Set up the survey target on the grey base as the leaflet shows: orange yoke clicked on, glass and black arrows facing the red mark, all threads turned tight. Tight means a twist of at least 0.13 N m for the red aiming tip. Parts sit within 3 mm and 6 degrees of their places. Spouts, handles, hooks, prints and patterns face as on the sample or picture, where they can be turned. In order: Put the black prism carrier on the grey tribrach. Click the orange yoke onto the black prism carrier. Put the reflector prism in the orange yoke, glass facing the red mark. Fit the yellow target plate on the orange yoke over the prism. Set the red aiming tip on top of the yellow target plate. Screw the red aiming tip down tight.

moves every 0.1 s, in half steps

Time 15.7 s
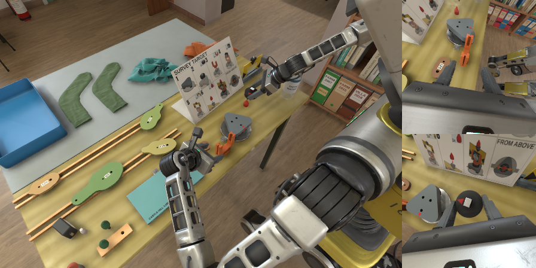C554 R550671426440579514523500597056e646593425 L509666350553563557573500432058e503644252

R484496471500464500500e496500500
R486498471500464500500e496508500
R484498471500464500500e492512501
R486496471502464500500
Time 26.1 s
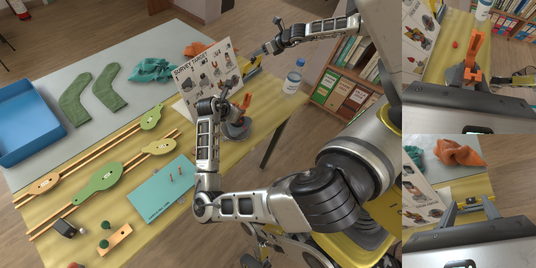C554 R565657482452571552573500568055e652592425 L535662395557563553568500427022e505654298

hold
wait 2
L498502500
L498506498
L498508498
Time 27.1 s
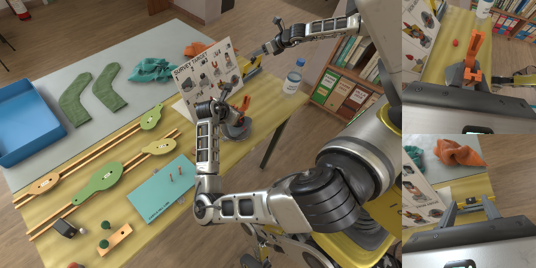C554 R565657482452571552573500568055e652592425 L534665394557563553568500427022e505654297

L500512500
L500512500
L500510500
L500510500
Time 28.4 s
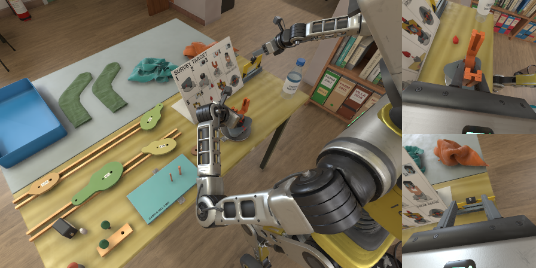C554 R565657482452571552573500568055e652592425 L534669394556563554569500427022e507656296

hold
L500524500
L500516500
R498502502 L500508500498500500500
L500502500500500500500
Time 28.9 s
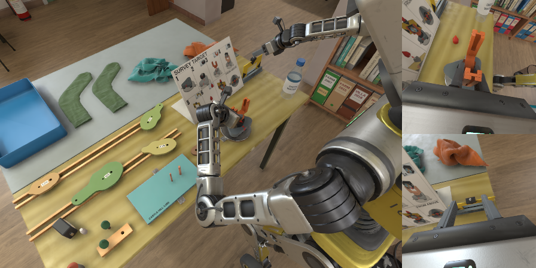C554 R565657482452571552573500568055e652592425 L534669394557563553569500427022e507656296

L500496500
L500492500
hold
hold
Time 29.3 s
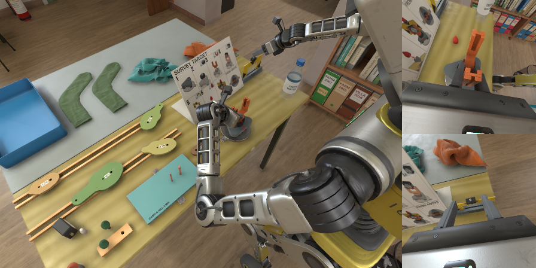C554 R565657482452571552573500568055e652592425 L534668394556563553569500427022e506656296

hold
L500500500
L500502500
L500504500
L500506500
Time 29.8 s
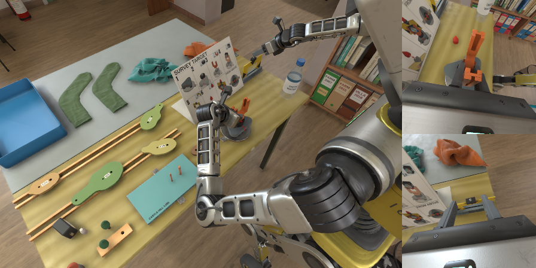C554 R565657482452571552573500568055e652592425 L534668394556563553569500427022e506656296

hold
hold
L500502500500500500516
hold
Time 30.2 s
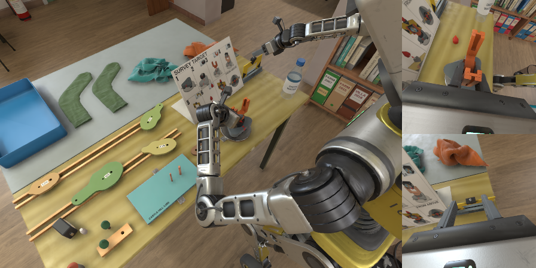C554 R565657482452571552573500568055e652592425 L534669394557563553569500427037e506656296

hold
hold
L500494498
L496484496
L491466493
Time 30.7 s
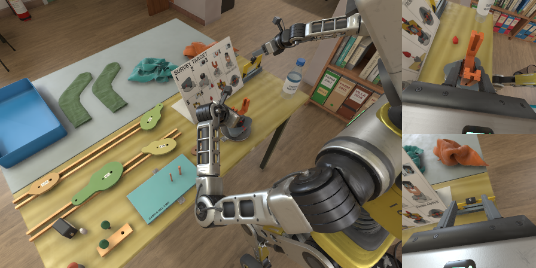C554 R565657482452571552573500568055e652592425 L534667394557563553569500427038e506655296

L487444489
L480430482500498500500
L472430476500496500500
L455448466498488500500e478484474
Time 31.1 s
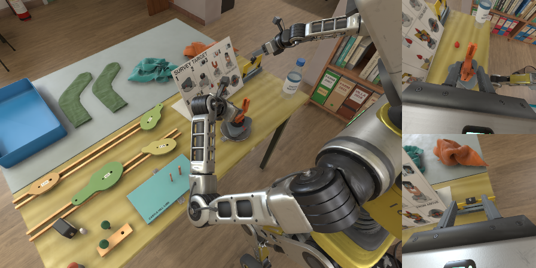C554 R565657482452571552573500568055e652592425 L529653390555563555570500429038e501651295

L434478453498478500500e483494445
L419504447498470502500e487496421
L413514443496468502500e491492414
L413516441496468502500e497490414
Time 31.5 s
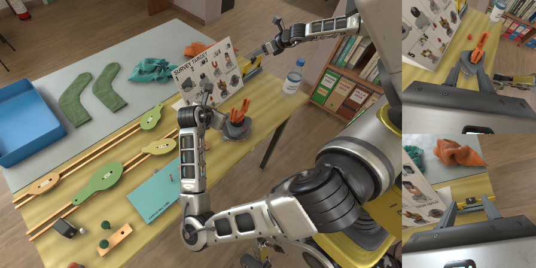C554 R565657482452571551573500568055e652592425 L513652378542565563583500445038e498649280

L413518441496466502500
L413518441496466502503
L413518441496468502500
L413518441494468501500e511484435
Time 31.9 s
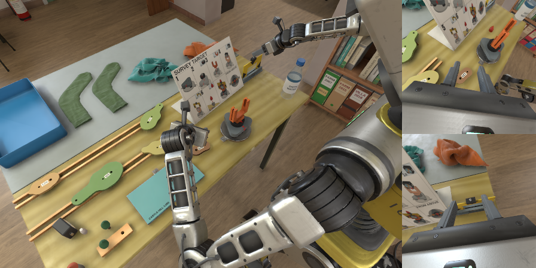C554 R565657482452571551573500568055e652592425 L493656365524567570595500467041e498645262

L413518439494466501500e515486443
L413518439496466500504e516486446
L413518439496466500500e516488454
L413518439494466501505e517490462
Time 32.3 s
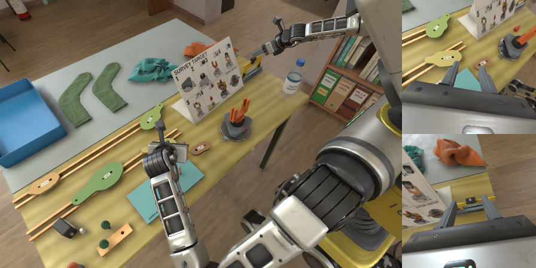C554 R565657482452571551573500568055e652592425 L474659351506569572600499493045e502642250

L415518439494468501500e516494471
L412518437496468500504
L412518437496466500500
L414518437494466501503
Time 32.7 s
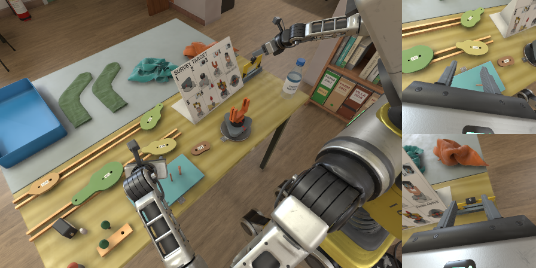C554 R565657482452571551573500568055e652592425 L454663337488572569598499518054e505641245

L414518437494466501500
L412516435496466498500
L414518435496468498500
L414516435496468498503
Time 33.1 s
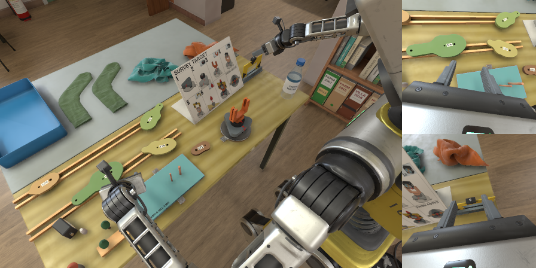C554 R565657482452571552573500568055e652592425 L435667323472574561591499542057e504639243

L414516435496466498500e489496509
L414516435496466498500e485496513
L414518437496466498500
L414516435496466498500
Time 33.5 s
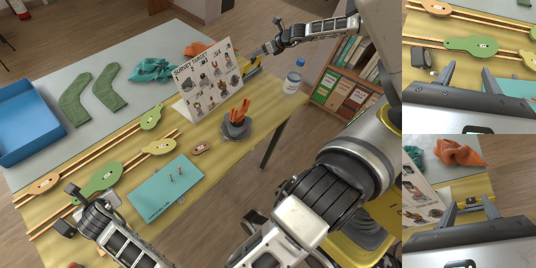C554 R565657482452571552573500568055e652592425 L416671308459576550577499564060e501638246

L416516435496466498500
L421516438496468498500
L429514444498472498500
L444510455498478498500
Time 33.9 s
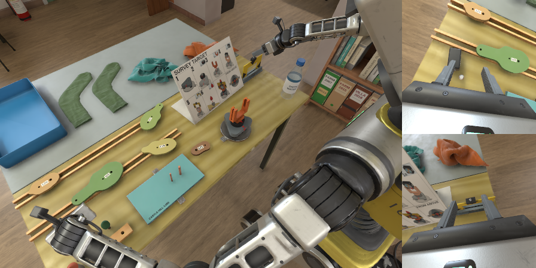C554 R565657482452571552573500568055e652592425 L399674294450578538560499580060e495634251

L463508471498486498500
L481504486498492500500
hold
hold
